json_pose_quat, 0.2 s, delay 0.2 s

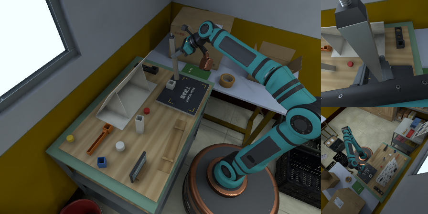R 595 -235 309, 69 12 -72, 17 -99 -1, 25. Base. Camera 297 618 959, 25 -58 -78, -90 -43 4
{"arm": {"position": [0.595, -0.235, 0.309], "rotation": [0.036, -0.923, -0.079, -0.374], "gripper": 0.025}, "base": [0.000, 0.000, 0.000]}

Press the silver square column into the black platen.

{"arm": {"position": [0.607, -0.262, 0.265], "rotation": [-0.002, -0.886, 0.007, -0.464], "gripper": 0.000}}
